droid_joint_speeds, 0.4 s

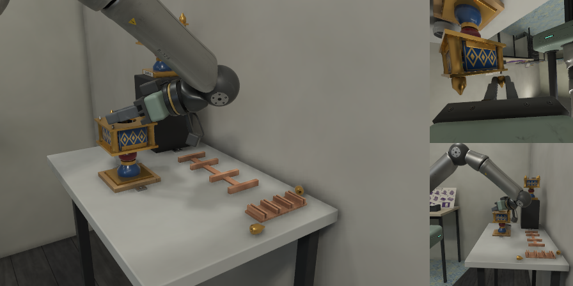R joints 2 45 0 85 43 109 33, 485 128 164, -67 67 -32, -71 -70 0, 16. Torso joints 499. Base. Camera 230 -583 357, 55 77 -32, 82 -57 1

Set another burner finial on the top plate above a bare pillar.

[0.01, 0.03, 0.00, 0.00, 0.00, -0.01, -0.03, 1.00, 0.000, 0.000, 0.000, 0.000]
